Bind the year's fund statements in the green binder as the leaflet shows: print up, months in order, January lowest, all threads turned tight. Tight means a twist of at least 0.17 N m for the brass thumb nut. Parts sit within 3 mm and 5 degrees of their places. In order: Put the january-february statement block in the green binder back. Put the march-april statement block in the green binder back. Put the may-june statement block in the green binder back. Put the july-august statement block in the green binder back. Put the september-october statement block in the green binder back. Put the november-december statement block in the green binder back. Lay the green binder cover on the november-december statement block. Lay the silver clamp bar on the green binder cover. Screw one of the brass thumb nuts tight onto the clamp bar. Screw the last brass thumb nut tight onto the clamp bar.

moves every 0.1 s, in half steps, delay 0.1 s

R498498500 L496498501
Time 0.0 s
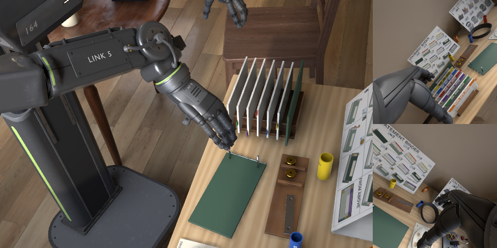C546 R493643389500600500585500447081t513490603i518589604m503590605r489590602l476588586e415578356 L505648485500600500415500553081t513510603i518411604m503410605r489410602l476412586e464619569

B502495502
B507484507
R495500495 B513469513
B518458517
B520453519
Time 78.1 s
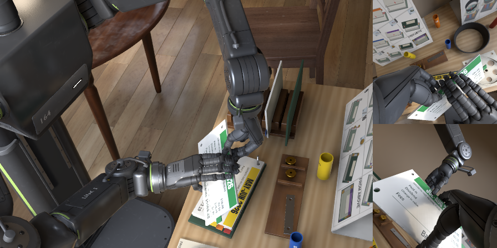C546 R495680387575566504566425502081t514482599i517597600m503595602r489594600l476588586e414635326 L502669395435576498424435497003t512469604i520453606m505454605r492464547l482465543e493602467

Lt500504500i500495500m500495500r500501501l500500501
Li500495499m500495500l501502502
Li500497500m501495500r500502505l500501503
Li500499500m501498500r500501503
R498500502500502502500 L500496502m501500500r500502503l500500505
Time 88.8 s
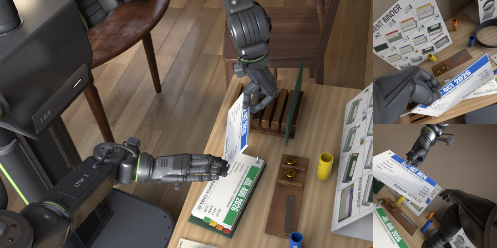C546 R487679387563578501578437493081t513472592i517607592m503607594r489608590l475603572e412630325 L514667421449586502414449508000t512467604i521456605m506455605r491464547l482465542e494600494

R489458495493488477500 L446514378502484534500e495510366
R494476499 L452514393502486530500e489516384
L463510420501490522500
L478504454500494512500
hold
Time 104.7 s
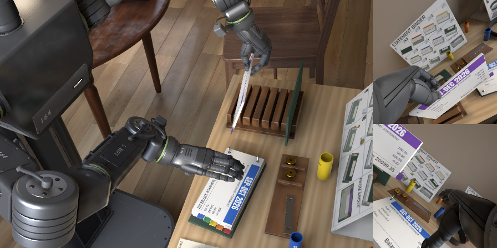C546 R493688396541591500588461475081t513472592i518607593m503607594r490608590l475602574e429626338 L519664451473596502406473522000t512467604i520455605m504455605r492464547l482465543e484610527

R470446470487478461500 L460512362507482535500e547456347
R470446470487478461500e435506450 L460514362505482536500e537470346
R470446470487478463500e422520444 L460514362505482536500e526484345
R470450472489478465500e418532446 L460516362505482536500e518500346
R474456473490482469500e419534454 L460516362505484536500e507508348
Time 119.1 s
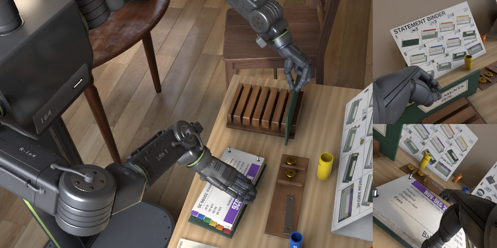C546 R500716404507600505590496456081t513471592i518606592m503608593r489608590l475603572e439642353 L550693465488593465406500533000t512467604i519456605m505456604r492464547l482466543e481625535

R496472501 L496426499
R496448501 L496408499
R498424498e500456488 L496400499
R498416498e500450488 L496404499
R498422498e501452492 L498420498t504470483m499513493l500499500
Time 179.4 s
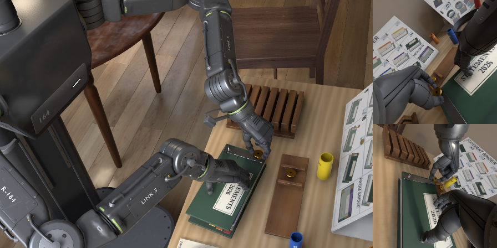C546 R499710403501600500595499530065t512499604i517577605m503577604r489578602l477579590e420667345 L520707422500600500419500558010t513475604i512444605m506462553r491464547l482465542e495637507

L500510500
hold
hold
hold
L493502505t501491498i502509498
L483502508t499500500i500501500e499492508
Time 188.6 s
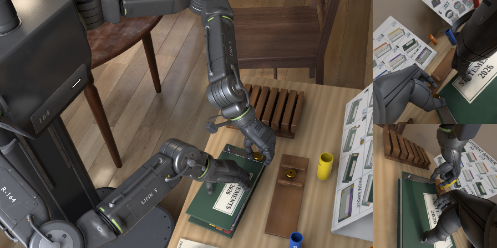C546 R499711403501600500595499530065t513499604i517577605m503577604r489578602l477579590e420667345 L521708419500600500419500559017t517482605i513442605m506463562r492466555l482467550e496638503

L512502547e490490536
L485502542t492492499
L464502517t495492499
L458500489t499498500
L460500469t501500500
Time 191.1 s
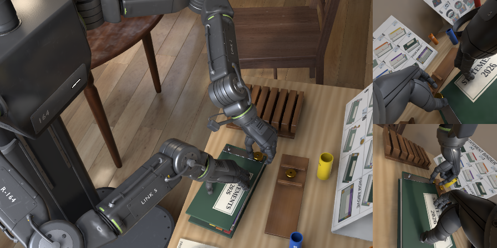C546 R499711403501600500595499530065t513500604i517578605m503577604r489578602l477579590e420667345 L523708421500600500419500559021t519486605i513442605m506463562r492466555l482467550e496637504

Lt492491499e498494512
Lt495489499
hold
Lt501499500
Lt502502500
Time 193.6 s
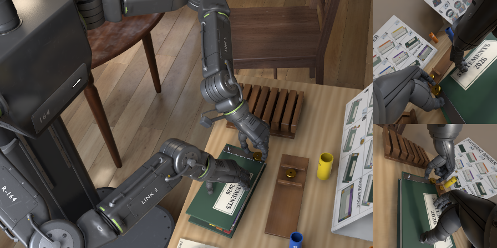C546 R499711403501600500595499530065t512499604i517577605m503576604r489578602l477579590e420667345 L517708423500600500418501558018t512479604i512434606m506463562r492466555l482467550e495638508

R494526497 L533500472t500501500i501507499
L542502497i500501500
L541500521
L537500536
L524500541t496497500
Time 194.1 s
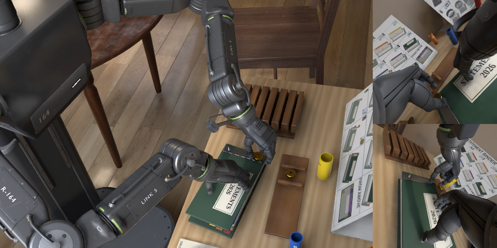C546 R499711403501600500595499530065t513500604i517578605m503578604r489578602l477579590e420667345 L522708420500600500419500558019t518484605i513442605m506463562r492466555l482467550e496637504

L498502545t493493499
R498528498 L472502530t494490499
L458500503t498496499
L459500479t501500500e506502481
L463500462
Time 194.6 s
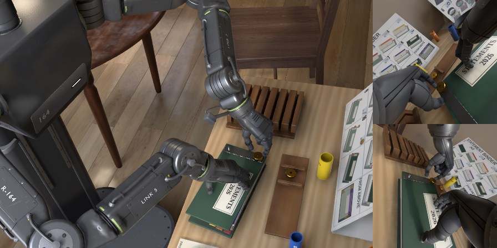C546 R499711403501600500595499530065t512499604i517577605m503577604r489578602l477579590e420667345 L520708426501600500418501558015t511478604i512439606m506463562r492466555l482467550e494637510

L476502455
L506500455t500501500i502509499
L530500470i501508499
L542500497i500502500
L541500521i500499500
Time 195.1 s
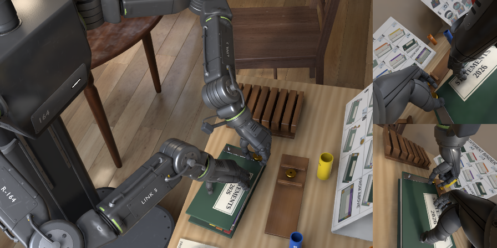C546 R499711403501600500595499530065t512499604i517577605m503577604r489578602l477579590e420667345 L519708419500600500419500558014t513480604i513443605m506463562r492466555l482467550e496638504

L539500535
L524500543
L498502547t492495500
L474504532t491491499
L460504503e497500508
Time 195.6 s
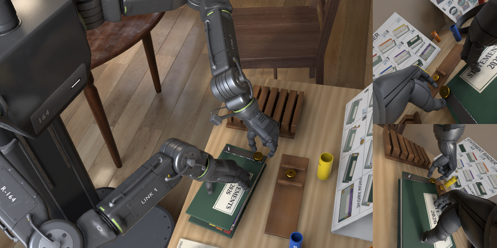C546 R499711403501600500595499530065t512499604i517577605m503577604r489578602l477579590e420667345 L523708426500600500419500558017t513482605i513441605m506463562r492466555l482467550e495637508

L459502479t500499500
L461500463t501501500
L476500455
L504500453i502509499
L530500470i501508499
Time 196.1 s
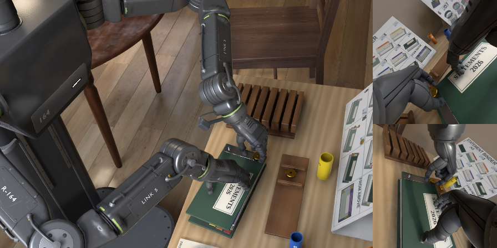C546 R499711403501600500595499530065t512499604i517577605m503577604r489578602l477579590e420667345 L516708421500600500419500558016t512480604i513439605m506463562r492466555l482467550e495638507

L542500497i500502500
L541500521i499499500
L539500535
L524500541t496498500i500499500
L498502547t492496500e489490540
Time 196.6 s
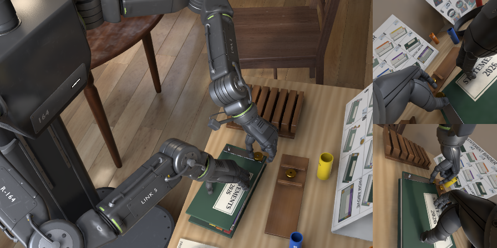C546 R499711403501600500595499530065t513500604i517578605m503578604r489578602l477579590e420667345 L523708422500600500419500558020t522485605i512441605m506463562r492466555l482467550e496638505

L480506531t489493500
L475504493t495496499
L482500472t499499500
L492500473
hold
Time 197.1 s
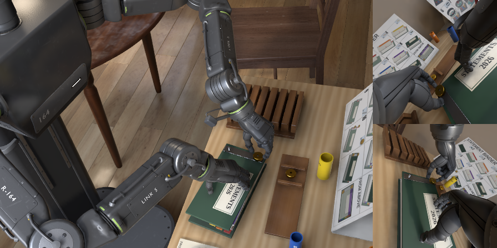C546 R499711403501600500595499530065t513499604i517577605m503577604r489578602l477579590e420667345 L521708424500600500419500558015t511480604i513441605m506463562r492466555l482467550e495637508

Lt501501500
L500500498
Lt501500500
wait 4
L500502500
L500504500
L500506500
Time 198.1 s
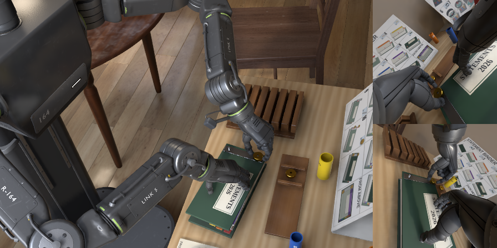C546 R499711403501600500595499530065t513499604i517577605m503577604r489578602l477579590e420667345 L520708423500600500419500558015t513480605i513441605m506463562r492466555l482467550e495637507

L500506500
L500506498
L500506498
L502508498
L502508500
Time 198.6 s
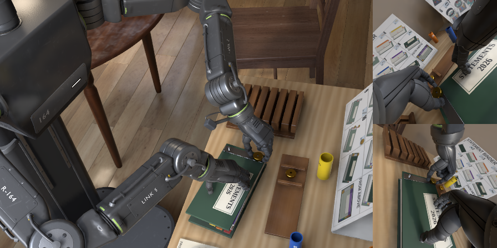C546 R499711403501600500595499530065t513499604i517577605m503577604r489578602l477579590e420667345 L520709423500600500419500558015t513480605i513441605m506463562r492466555l482467550e495638507

L500500500
L500500500
hold
hold
hold
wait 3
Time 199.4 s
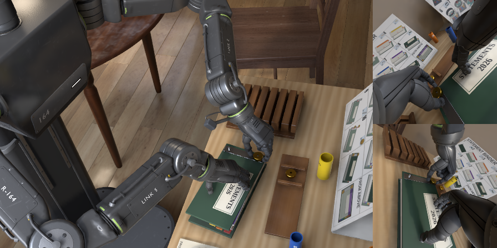C546 R499711403501600500595499530065t513499604i517577605m503577604r489578602l477579590e420667345 L520709423500600500419500558015t513480605i513441605m506463562r492466555l482467550e495638507

hold
L502500500500492500500t500494500i500504500
L504498499500486500500i500509501
L504498499500484500500t500495500i500503501
L502500500502486500500t501493498i501505498
Lt502479493i503517493m500500498r500500498l500499498
Lt503468486i504527487m500500497l501500498
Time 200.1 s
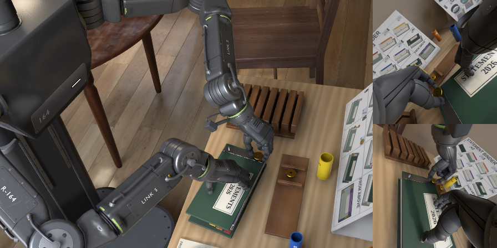C546 R499711403501600500595499530065t513499604i517577605m503577604r489578602l477579590e420667345 L521709423500600500414500552011t513478605i513445606m506463562r492466555l482467550e495639506

L502500500500498500500t504466483i505530485r500500497l501500498
Lt504465483i504531484m500500497l501500498
Lr500500498
Li505531484m500500497r500500498l500500498
L502500500500504500500t505465483r500500498l500500498
L502500500500510500500
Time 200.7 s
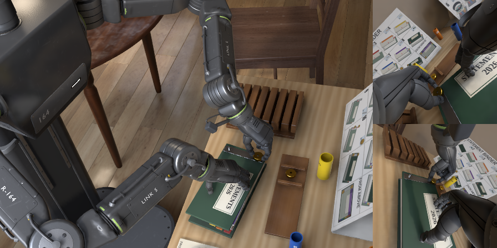C546 R499711403501600500595499530065t513499604i517577605m503577604r489578602l477579590e420667345 L521709423500600500413500550009t512476605i514446605m506463557r492466551l483467546e495639505

L502500500500516500500m500500498r500500498l500500498
L502500500500522500500
L502500500500528500500
L502500500500532500500m500499498r500499499l500499499
L502500500500534500500
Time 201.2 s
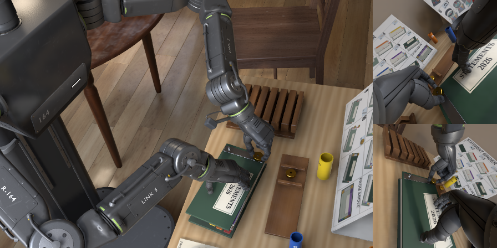C546 R499711403501600500595499530065t513499604i517577605m503577604r489578602l477579590e420667345 L521709423500600500421500561009t514476605i513446605m506463554r492466549l482467544e495638507

L502500498500536500500
L502500498500536500500t501465483r499499499l500499500
L500500498500538500500e502478502
L500500498500538500500
L500500498500538500500t499466483r500499499
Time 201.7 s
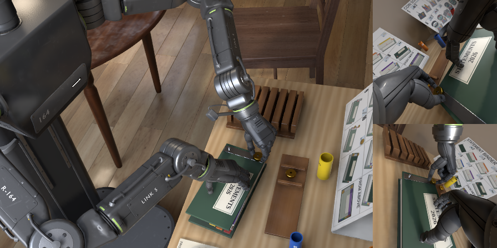C546 R499711403501600500595499530065t512499604i517577605m503577604r489578602l477579590e420667345 L521709423500600501439500579009t517475605i513446605m506462553r491465547l482465543e495636509

L500500498500536502500
L500500498500536502500
L500500498500538500500
L500500498500538500500
L500500498500538500500
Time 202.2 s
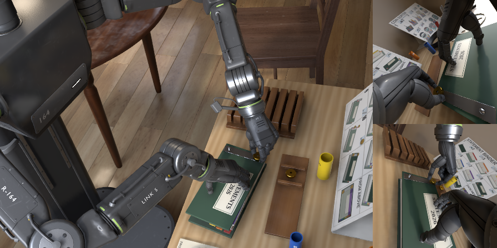C546 R499711403501600500595499530065t513499604i517577605m503577604r489578602l477579590e420667345 L521709423500600501462499592009t516475605i513445605m506462553r492464547l482465543e495631508

L502500500500536500500t498466483i506532483
L502500498500536500500
L500500498500536500500
L500500498498538500500
L500500498498538500500
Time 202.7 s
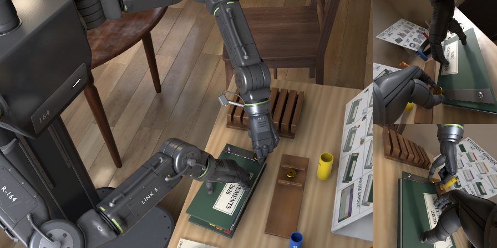C546 R499711403501600500595499530065t513499604i517577605m503577604r489578602l477579590e420667345 L521709423500600501486499599009t515475605i513445605m506462553r492464547l482465543e496630507

L500500498500538500500
L500500498500538500500
L500500498500538500500e502518486
L500500498500538500500
L500500498500538500500t498466483
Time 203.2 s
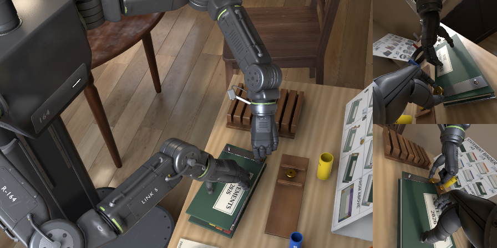C546 R499711403501600500595499530065t513499604i517577605m503577604r489578602l477579590e420667345 L521709423500600500513500599009t515475605i513445605m506462553r492464547l482465543e496636506

L500500498500538500500
L500500500500538500500
L500500498500536500500
L502500498500536500500
L500500498500536500500
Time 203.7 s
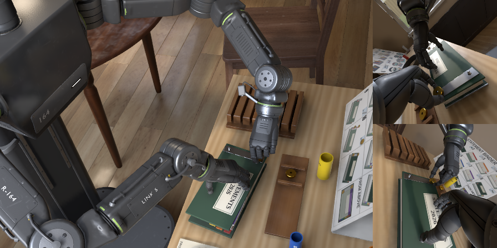C546 R499711403501600500595499530065t513499604i517577605m503577604r489578602l477579590e420667345 L521709423500600500538500592009t514475605i513445605m506462553r492464547l482465543e496639502

L500500498500538500500
L500500498500538500500
L500500498500538500500e506502465
L500500498502538500500
L500500498502538500500
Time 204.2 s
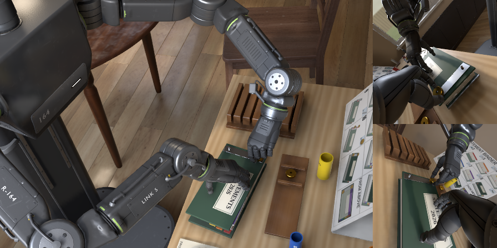C546 R499711403501600500595499530065t513499604i517577605m503577604r489578602l477579590e420667345 L521709423500600499561500579009t514475604i513445605m506462553r492464547l482465543e497641497

L500500498502538500500
L500500498500536500500
L500500498500536500500
L500500498500532500500
L500500498502526500500
